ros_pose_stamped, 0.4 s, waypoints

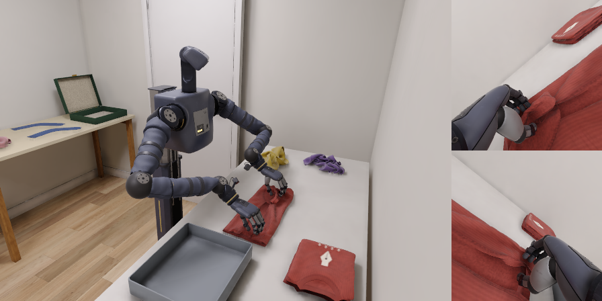R 509 -233 34, 26 1 -97, 97 1 26, 31, tips 15 24 124, 21 69 125, 4 70 125, -12 70 122, -27 71 110. L 498 68 41, 23 0 -97, -97 -1 -23, 33, tips 15 -23 124, 21 -71 125, 4 -70 125, -12 -70 122, -27 -73 109. Base. Camera 858 -1148 742, -43 82 -36, 88 47 2
right_pose: {position: {x: 0.5092, y: -0.2328, z: 0.0341}, orientation: {x: 0.698, y: 0.704, z: 0.093, w: 0.090}}
right_gripper: {position: 0.0307}
right_thumb: {thumb_x: 0.0150, thumb_y: 0.0239, thumb_z: 0.1239}
right_index: {index_x: 0.0208, index_y: 0.0695, index_z: 0.1251}
right_middle: {middle_x: 0.0040, middle_y: 0.0695, middle_z: 0.1250}
right_ring: {ring_x: -0.0125, ring_y: 0.0699, ring_z: 0.1215}
right_little: {little_x: -0.0271, little_y: 0.0714, little_z: 0.1096}
left_pose: {position: {x: 0.4977, y: 0.0682, z: 0.0411}, orientation: {x: -0.705, y: 0.700, z: -0.080, w: 0.081}}
left_gripper: {position: 0.0329}
left_thumb: {thumb_x: 0.0148, thumb_y: -0.0227, thumb_z: 0.1243}
left_index: {index_x: 0.0208, index_y: -0.0708, index_z: 0.1254}
left_middle: {middle_x: 0.0043, middle_y: -0.0703, middle_z: 0.1255}
left_ring: {ring_x: -0.0124, ring_y: -0.0704, ring_z: 0.1216}
left_little: {little_x: -0.0275, little_y: -0.0727, little_z: 0.1091}
base: {forward: 0.0000, left: 0.0000, turn_left: 0.000}

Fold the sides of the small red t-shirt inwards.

right_pose: {position: {x: 0.4843, y: -0.2308, z: 0.0586}, orientation: {x: 0.690, y: 0.723, z: 0.027, w: 0.027}}
right_gripper: {position: 0.0308}
right_thumb: {thumb_x: 0.0151, thumb_y: 0.0240, thumb_z: 0.1239}
right_index: {index_x: 0.0206, index_y: 0.0699, index_z: 0.1250}
right_ring: {ring_x: -0.0127, ring_y: 0.0702, ring_z: 0.1217}
right_little: {little_x: -0.0271, little_y: 0.0715, little_z: 0.1095}
left_pose: {position: {x: 0.4248, y: 0.0687, z: 0.0412}, orientation: {x: -0.691, y: 0.723, z: -0.001, w: 0.000}}
left_gripper: {position: 0.0330}
left_thumb: {thumb_x: 0.0148, thumb_y: -0.0224, thumb_z: 0.1241}
left_index: {index_x: 0.0207, index_y: -0.0707, index_z: 0.1254}
left_middle: {middle_x: 0.0041, middle_y: -0.0704, middle_z: 0.1258}
left_ring: {ring_x: -0.0123, ring_y: -0.0705, ring_z: 0.1216}
left_little: {little_x: -0.0273, little_y: -0.0725, little_z: 0.1090}
base: {forward: -0.0001, left: 0.0000, turn_left: 0.000}
